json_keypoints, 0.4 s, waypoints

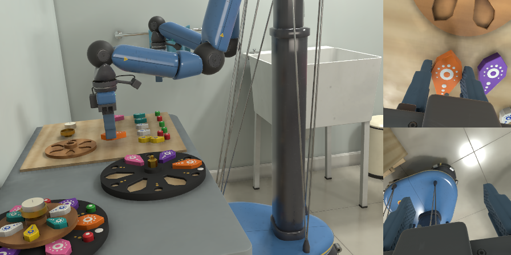R 363 -318 879, 0 0 -100, -17 -99 0, 94. L 486 359 850, 0 0 -100, 15 -99 0, 41. Base. Camera 267 1516 1207, -1 -95 -30, -100 3 -6
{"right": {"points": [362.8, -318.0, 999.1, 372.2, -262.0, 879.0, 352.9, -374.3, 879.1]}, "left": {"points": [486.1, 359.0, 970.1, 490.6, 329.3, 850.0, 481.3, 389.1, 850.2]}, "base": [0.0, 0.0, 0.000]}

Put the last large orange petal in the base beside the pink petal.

{"left": {"points": [473.8, 425.8, 1000.0, 477.5, 400.3, 880.1, 469.8, 450.8, 879.9]}, "base": [0.0, -0.4, 0.000]}
